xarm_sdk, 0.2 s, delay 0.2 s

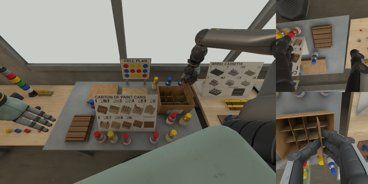R 490 -533 260, -3 -9 -99, -33 -94 10, 0, tips 0 -10 145, 23 6 147, 0 6 147, -23 8 146. L 440 339 375, -1 0 -100, 50 86 -1, 126, tips 0 76 145, 23 -74 147, 0 -74 147, -23 -74 147. Base. Camera 125 -26 804, 57 -21 -79, -34 -94 0
right.set_servo_cartesian([490.0, -532.7, 259.5, 174.2, 0.0, -19.3])
right.set_gripper_position(0)
right.move_thumb(0.0, -9.8, 144.6)
right.move_index(23.0, 5.7, 146.8)
right.move_middle(0.0, 6.5, 146.8)
right.move_ring(-23.0, 7.6, 146.1)
left.set_servo_cartesian([439.7, 339.3, 374.9, -179.6, -0.6, 149.8])
left.set_gripper_position(850)
left.move_thumb(0.0, 75.7, 144.9)
left.move_index(23.0, -74.0, 146.6)
left.move_middle(0.0, -74.0, 146.5)
left.move_ring(-23.0, -74.0, 146.5)
base.move(0.0, 0.0, 0.0)

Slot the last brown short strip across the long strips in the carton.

right.set_servo_cartesian([491.1, -530.7, 242.4, 173.6, 0.1, -20.9])
right.move_thumb(0.0, -1.7, 141.3)
right.move_index(23.0, 1.7, 145.0)
right.move_middle(0.0, 1.7, 144.8)
right.move_ring(-23.0, 3.8, 144.4)
left.set_servo_cartesian([439.6, 339.3, 374.9, -179.6, -0.6, 149.8])
base.move(0.0, 0.1, 0.0)
